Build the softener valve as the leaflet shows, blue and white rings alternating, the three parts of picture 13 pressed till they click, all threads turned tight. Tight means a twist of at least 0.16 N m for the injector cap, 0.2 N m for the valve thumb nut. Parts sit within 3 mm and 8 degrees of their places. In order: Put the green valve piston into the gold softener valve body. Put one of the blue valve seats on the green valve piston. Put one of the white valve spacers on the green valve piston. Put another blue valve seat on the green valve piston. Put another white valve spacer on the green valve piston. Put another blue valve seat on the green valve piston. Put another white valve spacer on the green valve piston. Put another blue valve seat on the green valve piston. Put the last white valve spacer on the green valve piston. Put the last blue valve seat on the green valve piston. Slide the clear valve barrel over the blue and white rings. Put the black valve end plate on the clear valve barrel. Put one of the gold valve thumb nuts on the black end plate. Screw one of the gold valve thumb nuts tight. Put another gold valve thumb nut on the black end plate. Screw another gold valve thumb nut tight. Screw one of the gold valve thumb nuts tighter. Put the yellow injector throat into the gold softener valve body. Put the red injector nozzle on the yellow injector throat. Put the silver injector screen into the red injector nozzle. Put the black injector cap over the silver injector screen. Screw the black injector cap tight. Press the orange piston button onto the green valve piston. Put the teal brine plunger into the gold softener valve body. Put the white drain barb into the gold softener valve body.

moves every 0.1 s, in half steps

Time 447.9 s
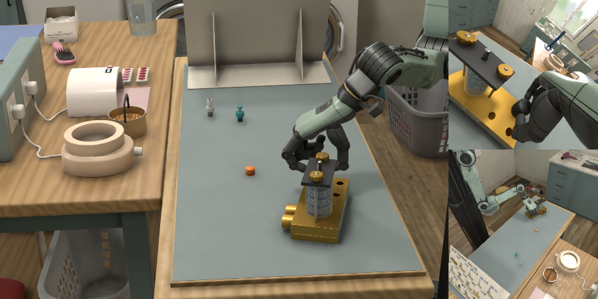C526 R541681596501600498401501512022t522528629i522585631m508552589r486548579e620644666

Ri501495500
Rt500499500i501495500
Rt501504498i501494498m500500499r500500499
Rt501513495i502487494m500500496r500500497
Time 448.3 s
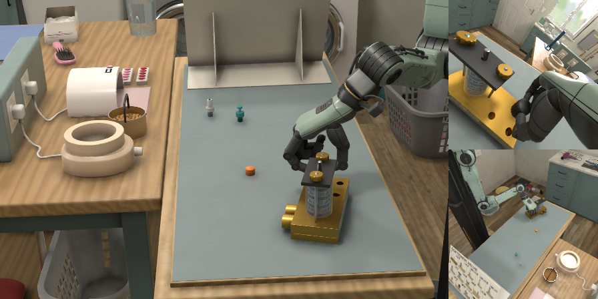C526 R541681597501600498401501513019t522529629i523580631m508553589r486548579e620644666

Rt502519493i503482491r500500496
Rt501515494i502486493m500500496r500500496
Rt502519493i503482492m500500496r500500497
Rt502521492i504480491m500500496r500500497
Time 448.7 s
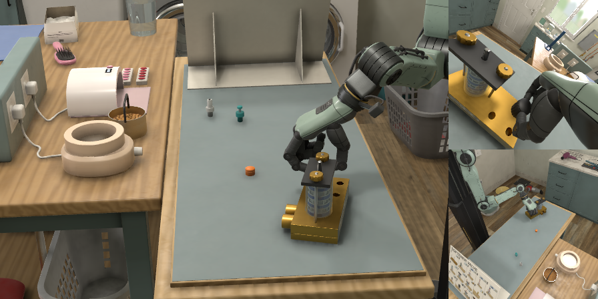C526 R542681597501600498401501512017t522531628i523580630m508553584r486548574e620644667

Rt502523491i504478489m500500496r500501497
Rm500500496r500501497
Rm500500496r500501497
Rt503523490m500500497r500501497
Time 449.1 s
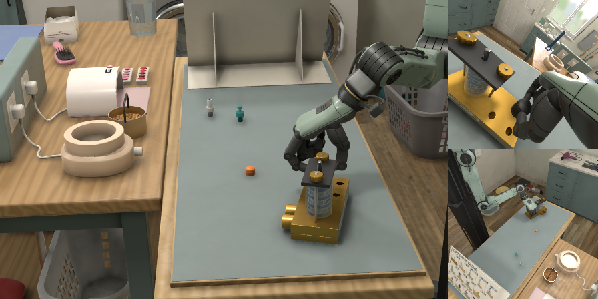C526 R542681596501600498401501512016t522531629i523580631m508553578r486549571e620644667

Rm500501498
Rm500501498r500501498
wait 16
R500500500500500500500
hold
hold
hold
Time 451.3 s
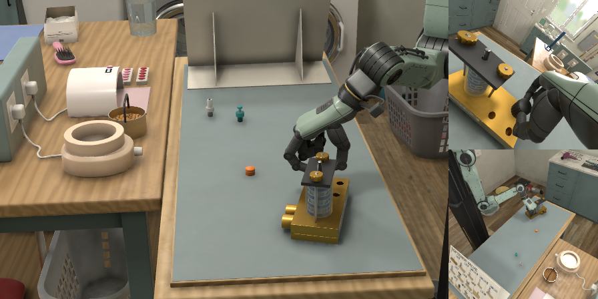C526 R542681597501600498401501512017t522531629i523580631m508554575r486551568e620644667

R500500500500504500500
R500500500500508500500
R500500500500508498500
R500500502500508498500
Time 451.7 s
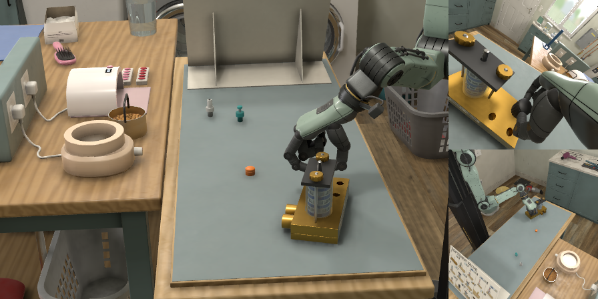C526 R542681596501600498401501516017t521531629i523580631m508554575r486551568e619644666

R500500502500510500500
R500500502500508500500
R500500502500500500500
hold
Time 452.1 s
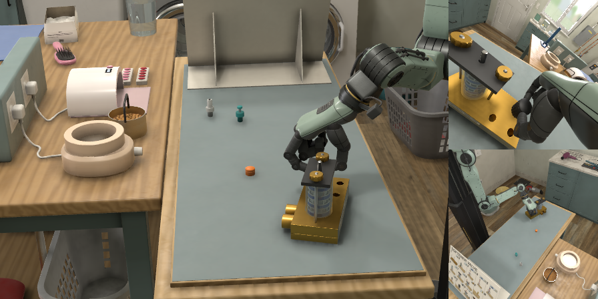C526 R542681596500600498402501518017t520531629i523580631m508554575r486551568e619644665

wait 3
Rt504521492i504479490r500501500
Rt502510497i502490496
Rt500499500i500499500r500499500
R500500500i500501500r500499500
R500500500t500499500
Rt500499500i500501500
Rt500498500i499501500
Rt500494500i499506500m500499502r500500502
